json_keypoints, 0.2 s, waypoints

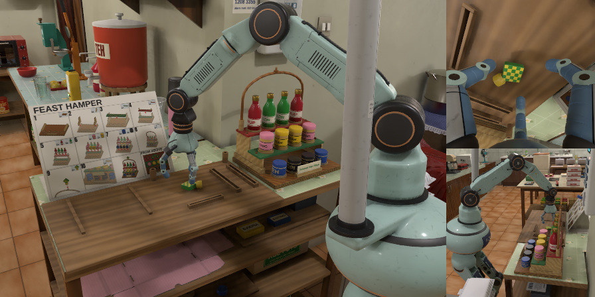R 488 279 64, 0 0 -100, 100 3 0, 86, tips 0 -51 146, 44 26 146, -44 25 147. Base. Camera -483 810 634, 75 -53 -40, -56 -82 3
{"arm": {"points": [487.0, 279.4, 184.3, 434.6, 277.7, 64.0, 540.5, 280.9, 64.5], "thumb": [0.0, -51.0, 146.4], "index": [44.4, 25.8, 146.3], "middle": [-43.8, 25.3, 146.7]}, "base": [0.0, 0.0, 0.000]}

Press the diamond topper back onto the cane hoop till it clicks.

{"arm": {"points": [486.8, 278.4, 162.9, 434.5, 278.0, 42.6, 540.4, 280.6, 43.2], "thumb": [0.0, -51.7, 146.0], "index": [44.6, 25.3, 146.3], "middle": [-44.1, 25.5, 146.7]}, "base": [0.0, 0.1, 0.000]}
